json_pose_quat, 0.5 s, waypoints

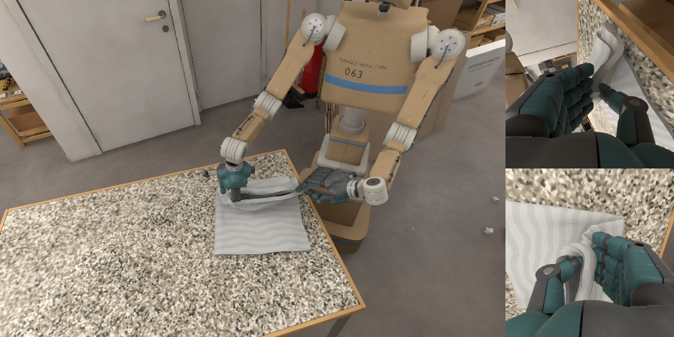R 603 -391 106, -8 -11 -99, -86 -50 12, 4, tips 0 -15 178, 43 15 182, 14 15 182, -14 15 182, -43 15 182. L 504 -119 142, -20 -86 -46, 30 39 -87, 1, tips 0 24 180, 43 -3 183, 14 -3 183, -14 -3 183, -43 -3 183. Camera 1260 -39 1049, -63 -25 -74, -35 94 -3
{"right": {"position": [0.603, -0.391, 0.106], "rotation": [0.069, 0.865, -0.498, -0.006], "gripper": 0.004, "thumb": [0.000, -0.015, 0.178], "index": [0.043, 0.015, 0.182], "middle": [0.014, 0.015, 0.182], "ring": [-0.014, 0.015, 0.182], "little": [-0.043, 0.015, 0.182]}, "left": {"position": [0.504, -0.119, 0.142], "rotation": [0.005, -0.184, -0.835, 0.519], "gripper": 0.001, "thumb": [0.000, 0.024, 0.180], "index": [0.043, -0.003, 0.183], "middle": [0.014, -0.003, 0.183], "ring": [-0.014, -0.003, 0.183], "little": [-0.043, -0.003, 0.183]}}

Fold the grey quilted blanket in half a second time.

{"right": {"position": [0.626, -0.374, 0.169], "rotation": [0.049, 0.865, -0.496, 0.057], "gripper": 0.001, "thumb": [0.000, -0.013, 0.177]}, "left": {"position": [0.508, -0.112, 0.183], "rotation": [-0.048, -0.233, -0.826, 0.511], "gripper": 0.000, "thumb": [0.000, 0.021, 0.178], "index": [0.043, -0.001, 0.182], "middle": [0.014, -0.001, 0.182], "ring": [-0.014, 0.000, 0.182], "little": [-0.043, -0.001, 0.182]}}
